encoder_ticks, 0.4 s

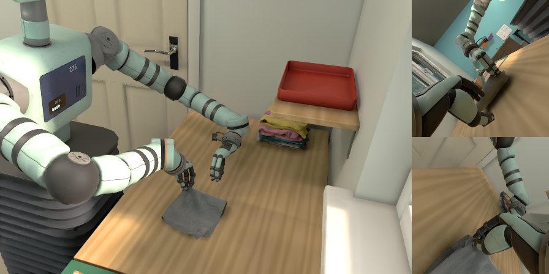R joints 81 38 -90 102 69 -39 19, 444 37 58, 17 0 -98, 12 99 2, 0, tips 13 36 103, 18 46 105, 4 44 104. L joints 46 39 -39 67 147 -79 -72, 516 117 54, 2 -53 -85, 10 84 -53, 35, tips 12 -16 104, 18 -63 105, 3 -63 105. Torso joints 229. Base. Camera 727 -720 723, -25 82 -52, 95 30 2
2973,2476,1021,3214,2830,1607,2263,0,13,36,103,18,46,105,4,44,104,2575,2497,1599,2809,3724,1145,1228,35,12,-16,104,18,-63,105,3,-63,105,229,0,0,2048

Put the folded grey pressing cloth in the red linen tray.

2975,2478,1021,3215,2835,1606,2262,0,14,50,97,17,35,101,4,40,102,2572,2482,1606,2791,3738,1135,1219,38,12,-13,104,18,-65,105,3,-65,105,229,0,0,2048
